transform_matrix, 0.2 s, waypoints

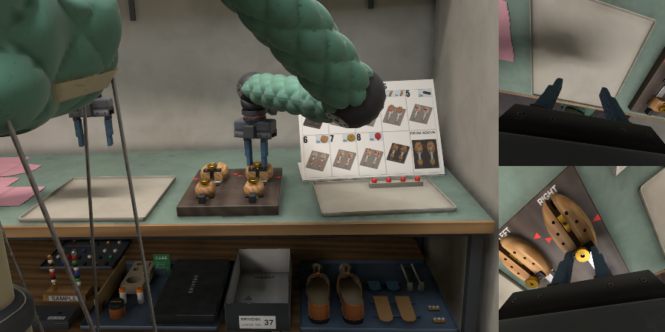R 809 -76 88, 0 -1 -100, -5 -100 1, 34. L 626 326 173, 0 0 -100, 30 -95 0, 70. Base. Camera -509 -623 507, 88 38 -29, 38 -92 -5
right matrix: 0.999 -0.050 0.001 0.809 -0.050 -0.999 -0.006 -0.076 0.001 0.006 -1.000 0.088; gripper: 0.034
left matrix: 0.954 0.299 -0.002 0.626 0.299 -0.954 -0.002 0.326 -0.002 0.002 -1.000 0.173; gripper: 0.070
base: 0.000 0.000 0.000

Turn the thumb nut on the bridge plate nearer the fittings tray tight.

right matrix: 0.910 0.415 0.001 0.809 0.415 -0.910 0.003 -0.077 0.002 -0.002 -1.000 0.088
left matrix: 0.954 0.299 -0.002 0.626 0.299 -0.954 -0.001 0.326 -0.002 0.001 -1.000 0.173
